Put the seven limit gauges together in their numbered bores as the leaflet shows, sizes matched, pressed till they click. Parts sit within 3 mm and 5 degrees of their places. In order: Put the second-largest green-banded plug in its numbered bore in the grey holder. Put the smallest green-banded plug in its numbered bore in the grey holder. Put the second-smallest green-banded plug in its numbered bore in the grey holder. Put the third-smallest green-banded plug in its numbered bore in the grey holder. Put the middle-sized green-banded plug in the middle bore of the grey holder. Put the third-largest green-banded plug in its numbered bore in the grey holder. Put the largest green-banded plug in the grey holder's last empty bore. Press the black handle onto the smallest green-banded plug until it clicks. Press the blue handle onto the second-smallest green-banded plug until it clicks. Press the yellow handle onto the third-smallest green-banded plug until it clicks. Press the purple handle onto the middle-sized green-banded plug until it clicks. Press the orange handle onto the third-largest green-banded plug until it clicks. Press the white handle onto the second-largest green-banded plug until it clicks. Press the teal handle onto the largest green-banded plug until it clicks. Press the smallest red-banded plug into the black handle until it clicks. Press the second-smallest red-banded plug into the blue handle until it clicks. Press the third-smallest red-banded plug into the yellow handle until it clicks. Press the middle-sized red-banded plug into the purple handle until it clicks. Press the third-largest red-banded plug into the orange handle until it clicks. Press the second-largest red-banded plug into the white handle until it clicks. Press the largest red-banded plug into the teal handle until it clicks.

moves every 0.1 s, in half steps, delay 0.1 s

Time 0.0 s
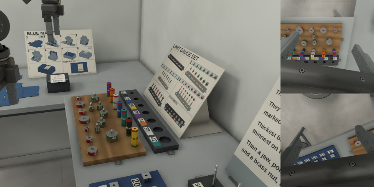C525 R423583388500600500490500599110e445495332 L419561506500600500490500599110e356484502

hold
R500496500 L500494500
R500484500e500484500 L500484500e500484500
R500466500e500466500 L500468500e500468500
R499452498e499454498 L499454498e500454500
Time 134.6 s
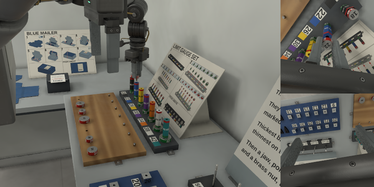C525 R486543377500600500459500591110e515461321 L501608528500600500566500575021e444517524

L500508500
L500512500
L500514500
L499516498
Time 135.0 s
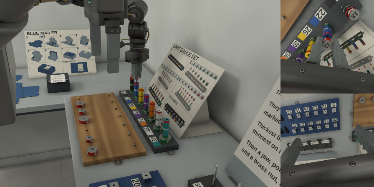C525 R486543377500600500459500591110e515461321 L501610528500600500566500575021e444518523

L499518498
L500520500
L498524501
L498524501
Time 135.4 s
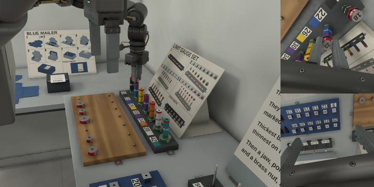C525 R486543376500600500459500591110e515461321 L501613528501600500566500575021e445520523

L498526501
L500524503
hold
hold
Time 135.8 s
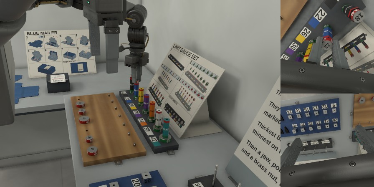C525 R486543376500600500459500591110e515461321 L501614528501600500566499576021e445521523

L498510501
L498502501500500503513
hold
L498500501
hold
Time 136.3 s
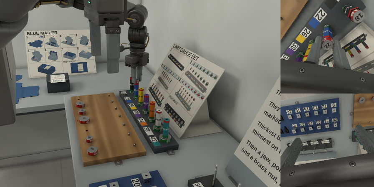C525 R486543377500600500459500591110e515461321 L501615528500600500566500576034e445521523

hold
hold
hold
L501502502
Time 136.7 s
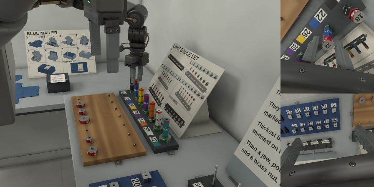C525 R486543376500600500459500591110e515461321 L501614528500600500566500576034e445520523

hold
L499496498
L498474497
L496450491500500500506
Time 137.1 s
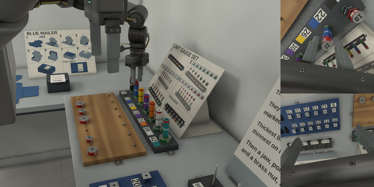C525 R486543377500600500459500591110e515461321 L501614528500600500566500575034e445519523

L486434468e478450511
L474434440e472440513
L460452415e472452513
L454476400e480470510
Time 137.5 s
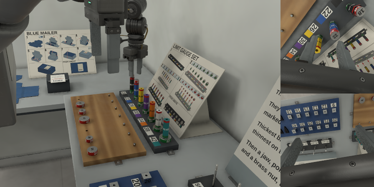C525 R486543377500600500459500591110e515461321 L497601520500600500566500576040e440509526

L450502393e491492504
L452512396
L454522395
L454528395
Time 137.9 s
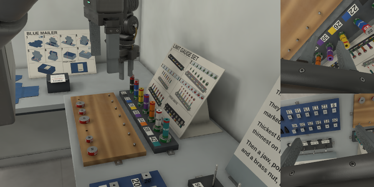C525 R486543377500600500459500591110e515461321 L488601499500600501566499576040e439509526

L454532395
L452536396
L454540400e548526467
L455542401
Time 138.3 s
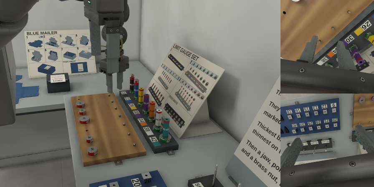C525 R486543376500600500459500591110e515461321 L478608478500600500566500576040e447515521

L455546401
L457548403
L458550405
L459552409
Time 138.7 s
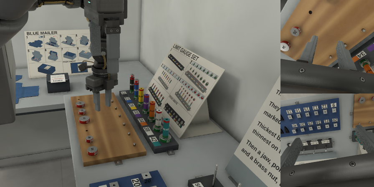C525 R486543377500600500459500591110e515461321 L469617458500600500565500576040e460524509

L464552423
L472546438
L482536461
L490526480
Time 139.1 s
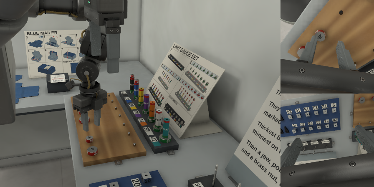C525 R486543376500600500459500591110e515461321 L463627442500600500566500576040e468535497

L497514492
L498506497
hold
hold
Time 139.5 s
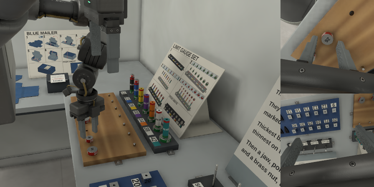C525 R486543377500600500459500591110e515461321 L462630441500600500566500576040e468537496

L500506500
L500514500
L500524503
L500526503e498516497
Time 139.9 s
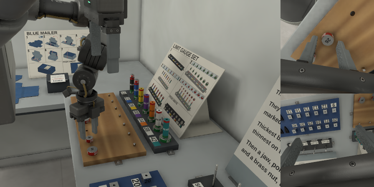C525 R486543376500600500459500591110e515461321 L462632441500600500566500575040e468540496

L500520500
L500510497
L499504498
L500502500
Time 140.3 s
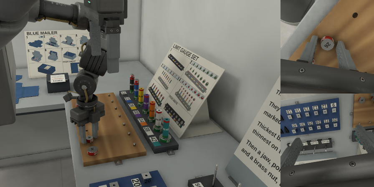C525 R486543376500600500459500591110e515461321 L462636441500600500566500575040e468541496

hold
L501500502500500500460
hold
hold
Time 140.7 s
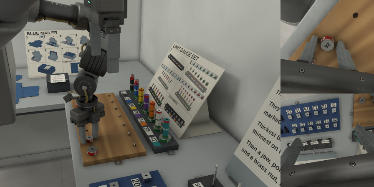C525 R486543377500600500459500591110e515461321 L462636441500600500566500575027e467541496

hold
hold
hold
L500476500
L504452505
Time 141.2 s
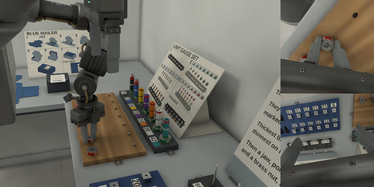C525 R486543377500600500459500591110e515461321 L462634441500600500566500576025e468540496

L517436527
L533436555
L547442575
L552454586
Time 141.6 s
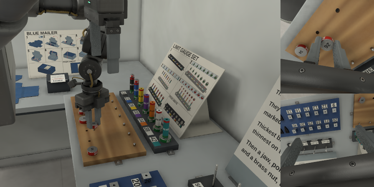C525 R486543376500600500459500591110e515461321 L468622450500600500566500575025e463528505

L555460589
L556464588e454456549
L558466586e459458539
L558470586
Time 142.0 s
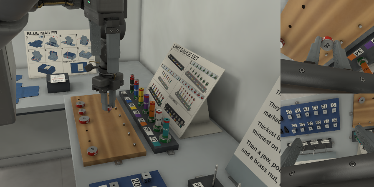C525 R486543377500600500459500591110e515461321 L480614469499600500566501575025e453519516

L558472589
L557474592502500499500
L558476594
L557480592
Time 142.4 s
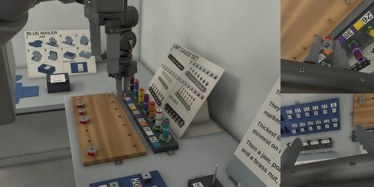C525 R486543377500600500459500591110e515461321 L491609487499600500566501575025e448514521

L559482591
L558486589e507486492
L551494577
L541500564
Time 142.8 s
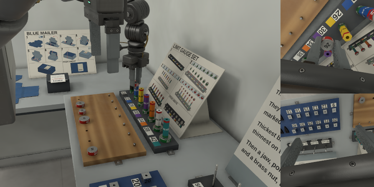C525 R486543377500600500459500591110e515461321 L502606505499600500566501575025e449512519

L528508542
L516512525
L507510510
hold
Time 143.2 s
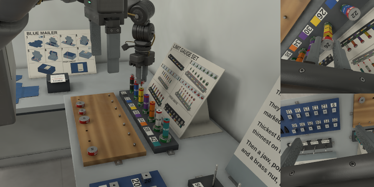C525 R486543377500600500459500591110e515461321 L507608512500600500566500575025e451514518

L499500498
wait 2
R500500500
L500502500
L500506500
L497510500
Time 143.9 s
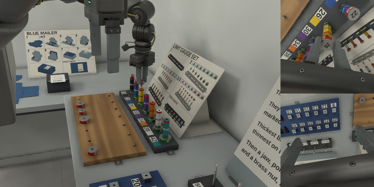C525 R486543377500600500459500591110e515461321 L507609512500600500566500575025e451515518

L497512500
L500514500499500498500
L500516500
L500518500
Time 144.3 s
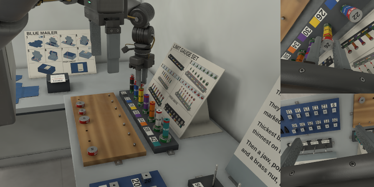C525 R486543377500600500459500591110e515461321 L506611512500600500566500575025e451517518

L500522500
L500524500
L500526500
L498526501
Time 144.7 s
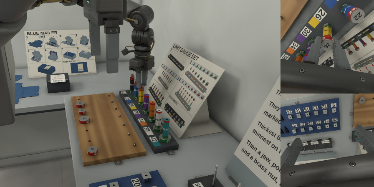C525 R486543376500600500459500591110e515461321 L507613512501600500566499575025e451518518

hold
hold
L498510501
L498502501500500503513
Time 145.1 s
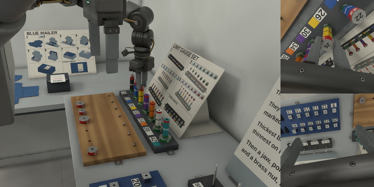C525 R486543376500600500459500591110e515461321 L507614512501600500566499575025e451519518

L498500501
hold
hold
hold
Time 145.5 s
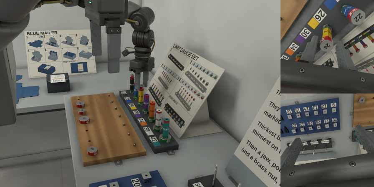C525 R486543377500600500459500591110e515461321 L506614512500600500566500575038e451518518

hold
hold
hold
L500478500
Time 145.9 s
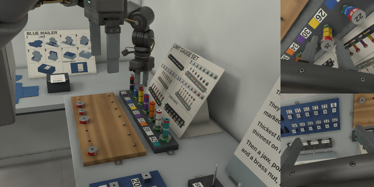C525 R486543377500600500459500591110e515461321 L506614512500600500566500575038e451518518

L495456496
L469452488
L435466478500500500506e448468538
L411488473
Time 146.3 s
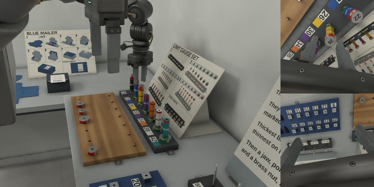C525 R487543376500600500459500591110e515461321 L501606509500600500566500575038e446513522

L402506470
L400522469
L405528468
L404532466e450520529
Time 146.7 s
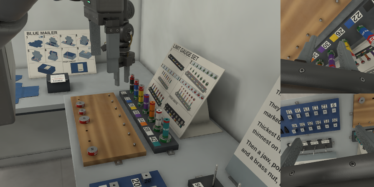C525 R486543377500600500459500591110e515461321 L481609503501600500566500575044e433514530

L406534467e456520522
L406538467e460524519
L408542468e461528518
L412544470
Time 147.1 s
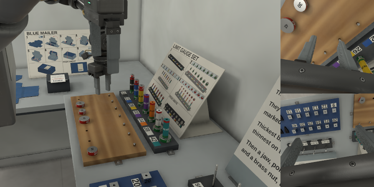C525 R486543377500600500459500591110e515461321 L462617496501600500566500575044e424519535

L416550472
L431548476
L447544482
L467536489
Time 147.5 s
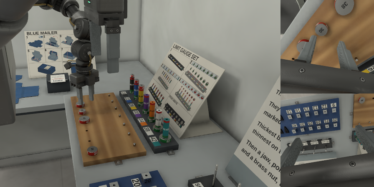C525 R486543377500600500459500591110e515461321 L447626491500600500566500575044e419527536

L482526493
L493514498
hold
hold
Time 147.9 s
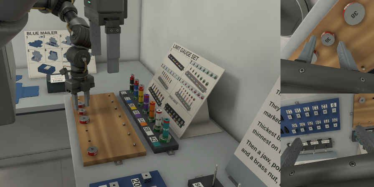C525 R486543377500600500459500591110e515461321 L445630491500600500566500575044e418530536

hold
L501508502
L501516502
L500524500
L500526500
